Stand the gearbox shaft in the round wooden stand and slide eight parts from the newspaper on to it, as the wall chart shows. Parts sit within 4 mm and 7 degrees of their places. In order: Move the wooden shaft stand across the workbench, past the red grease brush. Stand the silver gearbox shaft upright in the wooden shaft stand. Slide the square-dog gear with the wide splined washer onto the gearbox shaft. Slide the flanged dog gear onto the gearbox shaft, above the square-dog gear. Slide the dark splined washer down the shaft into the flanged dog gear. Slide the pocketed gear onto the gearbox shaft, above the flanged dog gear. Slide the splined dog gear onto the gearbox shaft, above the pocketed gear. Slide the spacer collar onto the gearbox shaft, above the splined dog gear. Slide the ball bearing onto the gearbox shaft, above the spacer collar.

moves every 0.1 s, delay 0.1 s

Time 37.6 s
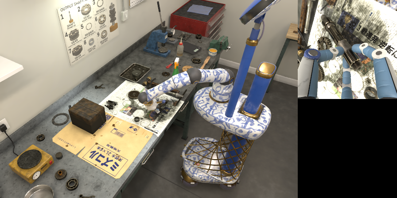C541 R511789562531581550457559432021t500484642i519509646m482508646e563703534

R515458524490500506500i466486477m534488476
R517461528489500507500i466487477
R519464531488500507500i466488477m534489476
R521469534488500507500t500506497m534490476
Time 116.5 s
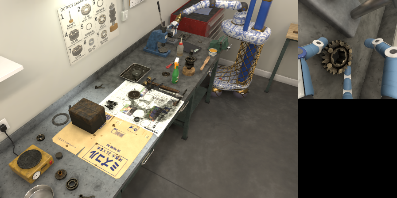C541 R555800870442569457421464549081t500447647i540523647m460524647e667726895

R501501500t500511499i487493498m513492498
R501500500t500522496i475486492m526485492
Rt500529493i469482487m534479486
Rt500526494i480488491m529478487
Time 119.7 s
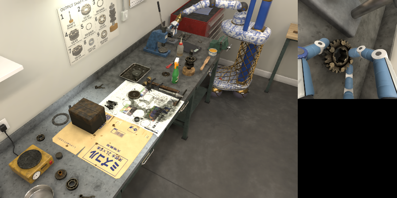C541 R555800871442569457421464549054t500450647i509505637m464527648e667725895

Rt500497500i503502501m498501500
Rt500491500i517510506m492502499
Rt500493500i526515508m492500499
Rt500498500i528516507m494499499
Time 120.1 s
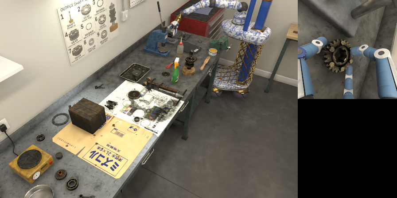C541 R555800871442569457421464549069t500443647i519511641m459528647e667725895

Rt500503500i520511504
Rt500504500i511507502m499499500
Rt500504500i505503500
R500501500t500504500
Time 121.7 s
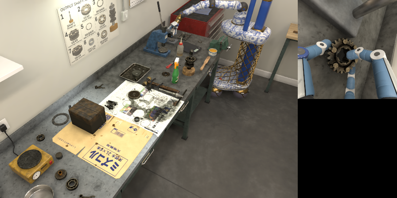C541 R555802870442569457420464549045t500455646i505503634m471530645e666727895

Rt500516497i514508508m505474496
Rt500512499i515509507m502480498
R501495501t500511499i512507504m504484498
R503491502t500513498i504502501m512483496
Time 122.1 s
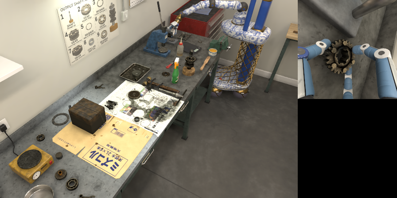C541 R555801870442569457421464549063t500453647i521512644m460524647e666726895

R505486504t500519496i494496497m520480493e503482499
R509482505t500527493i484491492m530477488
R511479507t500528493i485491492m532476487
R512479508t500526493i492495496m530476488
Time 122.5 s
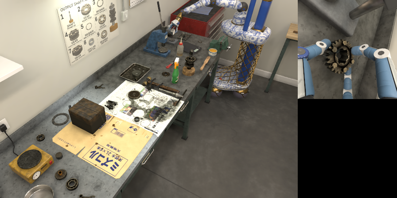C541 R558795872442569457421464549052t500455647i510505638m463526647e668717896

R509484507t500523495i501501502m523474491
Rt500519496i508505505m517475493
Rt500516497i510506505m512477495
Rt500514498i510506504m510480496
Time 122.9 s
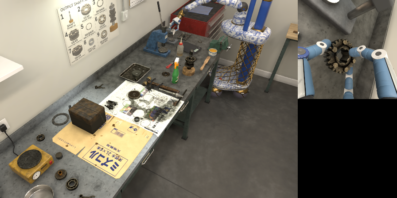C541 R560791874442569457421464549054t500454647i512507640m464526647e670711897

Rt500513498m510482496
Rt500516497i501501500m516481495
Rt500521496i494497497m523478492
R500499500t500524494i490494495m528477489
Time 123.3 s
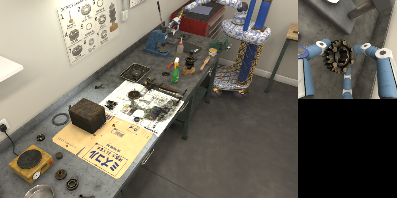C541 R560791874442569457421464549061t500454647i519511643m459523647e669712897

Ri491495496m529476489
Ri496498498m526477490
Rt500521495i501501501m522476491
Rt500519496i505503503m519477493
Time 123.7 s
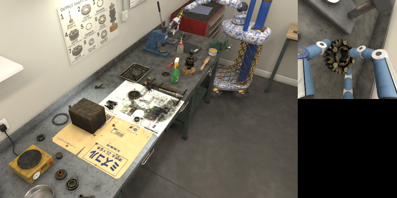C541 R560791874442569457421464549053t500454647i510506639m462525647e669712897

R503498500t500517497i507504504m516479494
R513495498500499500500t500516497i506503503m515480495
R525491496500498500500
R538487494500497500500i501500500m517480494
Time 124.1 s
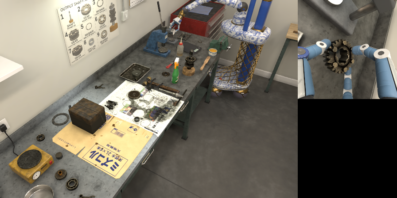C541 R563791873442569457420464548059t500454647i517510642m460524647e670710898

R546486492500497500500t500518496i498499498m520479493
R551486490500496499500t500519496i497498498m521479493
R552486490500495499500e525462512
R552485490500495499500t500520496i498499499m522478492
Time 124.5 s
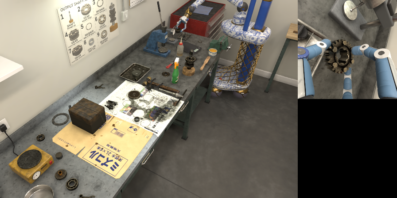C541 R585785869444569454418464544057t500454647i515509641m460524647e681689905

R552487489500496499500
R550492484500496499500m521478492
R547499477500495500500t500519496i501500501m521479493
R539508469500495500500e506493499
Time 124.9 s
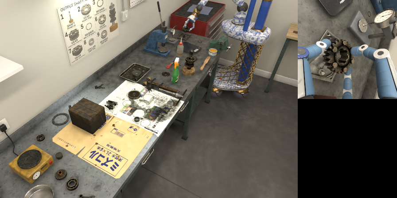C541 R605782862447570451416463539057t500454647i514508641m460524647e691678911

R532515463500495499500e497498482
R525520460500495499500e492503470
R520521464499496500500e490507469
R514520475e491508475
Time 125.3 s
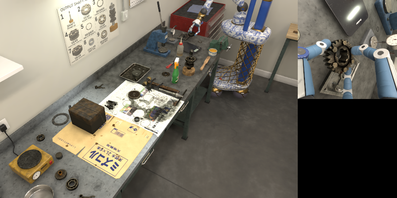C541 R615789848451570448413464534057t500454647i515508641m460524647e689678904

R509518485500499500500e491509483
R506517494
R504515499
R503515501
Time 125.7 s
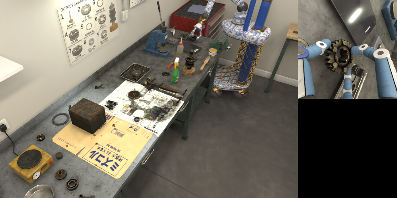C541 R619798843451569447413464533057t500454647i515508641m460524647e684683895

R502513502
R502507502
R501502501
Rt500518497i500501500m519479493
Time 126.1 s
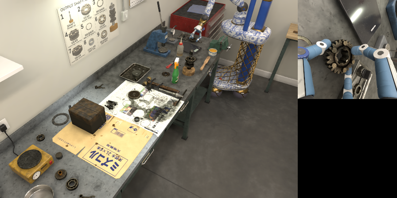C541 R619801843451569447413464533057t500455647i515508641m461525647e683685893

Rt500517497i501501500m518479493
Rt500512498m513485496
Rt500503500i500499500m504495500
Rt500499500i500499500m499500500
Rt500498500i501500500
Rt500498500i502501500m498500500
Rt500497500i503502500m498500500
R500500500t500494500i509506502m494501500
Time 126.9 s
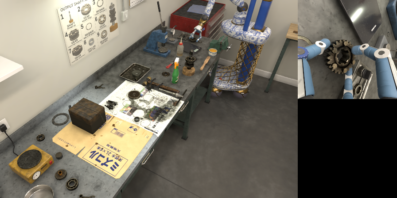C541 R619802843451569447413464533063t500452647i518509641m459528647e683685893

Rt500490500i521512504m490503500
Rt500493500i525515505m492502500
Rt500498500i520512503m497500500
Rt500502500m501498500
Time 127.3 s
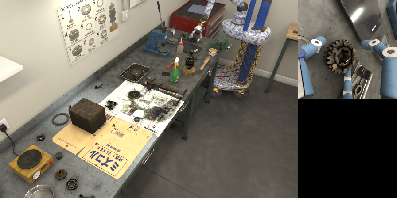C541 R619802843451569447413464533090t500443647i539522646m451529647e683685893

Ri505503500m503498500
Rt500502500
hold
R500499500
R499499499
hold
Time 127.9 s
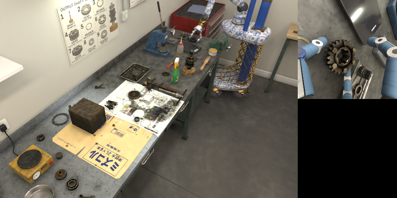C541 R619802843451569447413464533092t500446647i546526647m453527647e683685893

hold
R500499500
hold
R500499500
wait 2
R500498499503500497500t500503500i498499500m502499500
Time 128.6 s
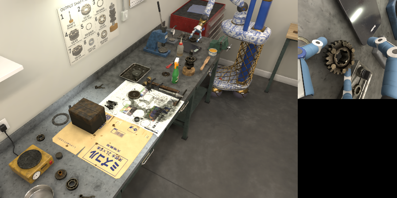C541 R619801843451569447413464533092t500446647i546526647m453527647e683685893

R500496499507500493500i496498500m503498500
R501495498511500490500t500509500i487493499m512493499
R500494499513500488500t500501500i499500500m500500499
R497492500513501488500i503502500m500499500e489523554
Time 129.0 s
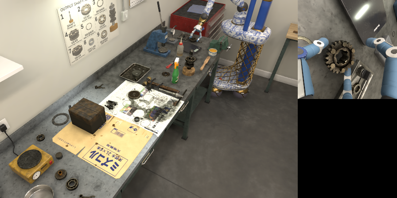C541 R619800842460580456409470529079t500452647i539522646m457525647e683686902

R494488503513502489500m498500500e490524537
R499492500513501488500
R500494498513500488500
R500495499513500488500
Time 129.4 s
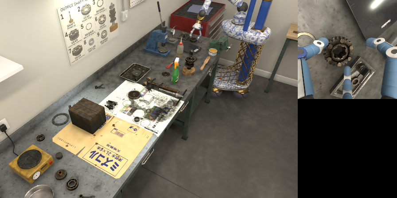C541 R618797843473592473405481526086t500449647i544525647m456525647e679694910

R501495500513500487500
R501496501513501487500
R501497502512501488500
R501498502510500491500
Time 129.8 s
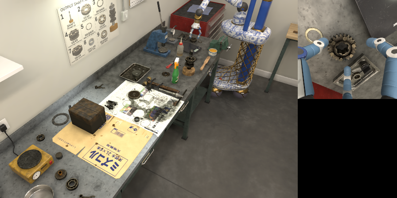C541 R619796843489599488403492524086t500449647i544526647m456525647e676698904

R501498502508500493500
R501499501505500496500
hold
R501500500501500500500
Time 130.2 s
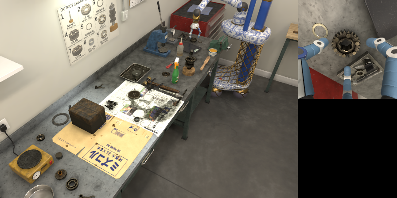C541 R620795844500600499403500524086t500449647i544526647m456525647e673701898

hold
hold
hold
R501509499
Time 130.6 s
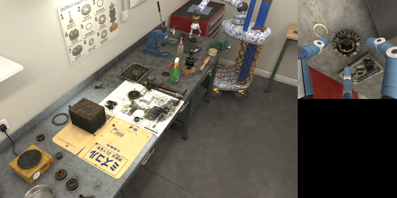C541 R620795844500600500403500524086t500449647i544526647m456525647e673701897

R502518498t500503500i498498500m502499500
R502522498t500505500i496497500m504498500
R501519500t500505500i496497500
R500511501t500501500i498499500m501499500
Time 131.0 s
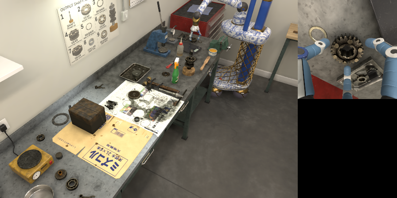C541 R620802844500600500403500524080t500452647i542524647m458524647e672704897

R500504500t500506499i492496499m508495499
Rt500502500i498500500m502499500
Rt500505500i496498500m504498500
Rt500505500i500500501m504498500
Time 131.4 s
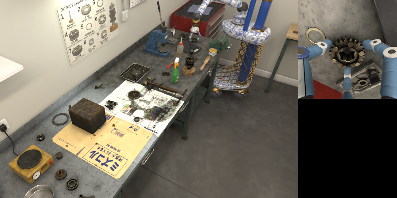C541 R620804844500600500403500524069t500458647i537522647m464521647e671706896

Rt500501500
Rt500504499i494496499m506497499
Rt500513497i483490496m516491496
R500499500t500522494i474485491m526485491
Rt500524493i472484489m528484489
Rt500523493
hold
Rm527483489
hold
R500491501
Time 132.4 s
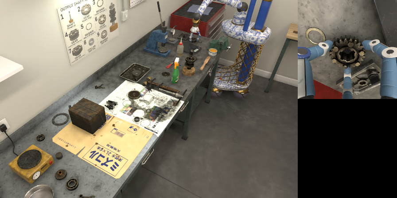C541 R620804844500600500403500524065t500459646i535520646m465520646e671706896

R500478501
R501465504499501500500
R501457508498503500500e511475509
R501454516497505500500
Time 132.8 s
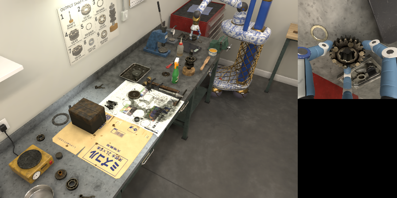C541 R620797844500600500403500524065t500459646i535521646m465520646e673702898

R500454524496507500500
R501455531495509499500
R501456534495510499500
R501457534495511499500
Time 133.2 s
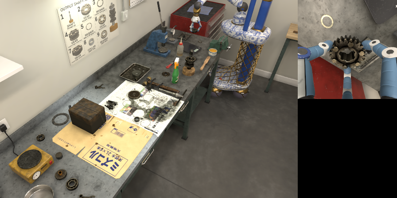C541 R621776855500600493407502536065t500459646i535521646m465520646e682688910

R501457534495511500500
R501457534494511500500
R501457533494510499500
R501458534494510499500e518492525
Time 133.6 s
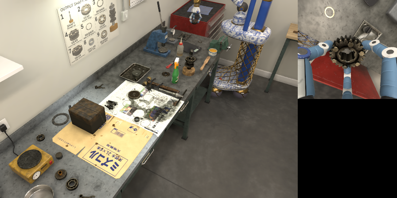C541 R621761867498599486413505548065t500459646i535521646m465520646e690682919

R501459535495511499500e516498528
R501466534495510499500e515500525
R500479531496508499500e512502521
R500490522497505499500e507503515
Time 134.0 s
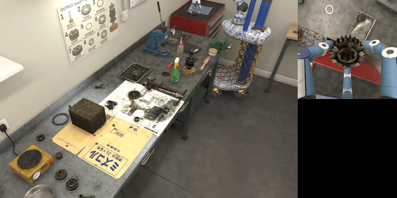C541 R621744881496598479421510560065t500459646i535521646m465520646e697680929

R500496511
hold
hold
Ri474483490m527482489
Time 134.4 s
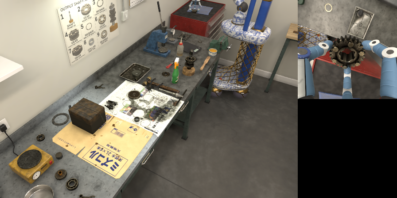C541 R621742887496597476424512563065t500459646i535521646m465520646e699680933

hold
hold
B497501500
B492504500
B486508500
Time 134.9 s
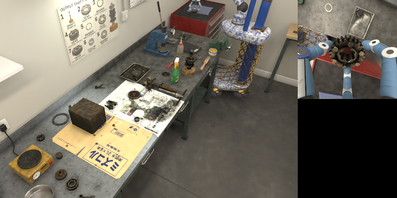C541 R622742886496597476424512563065t500459646i535520646m465520646e700680932

B481511500
R501499499 B476513500
B471515500
R501498500 B466518500
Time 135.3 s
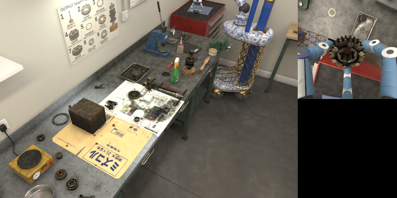C541 R625742879496597476424512563065t500459646i535520646m465520646e703680925

B462520500
B459522500
B456523499
B454525499
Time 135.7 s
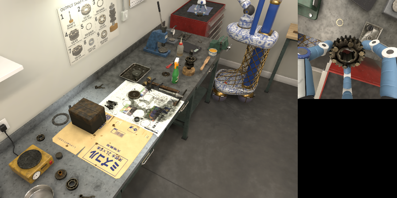C541 R634743863496597476424512563065t500459646i535520646m465520646e711680910

B453526500
B452526500
B451526500
B452525500
